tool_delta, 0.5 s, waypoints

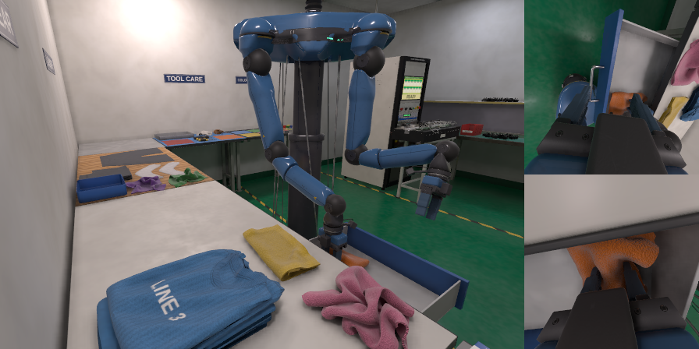R 248 594 843, 0 100 -1, -55 1 84, 42. L 555 397 824, -31 90 -29, -77 -42 -48, 74. Base. Camera 1278, 0 29 96, 100 1 0

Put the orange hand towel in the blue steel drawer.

R500501503499501500520 L500500500 B500500500
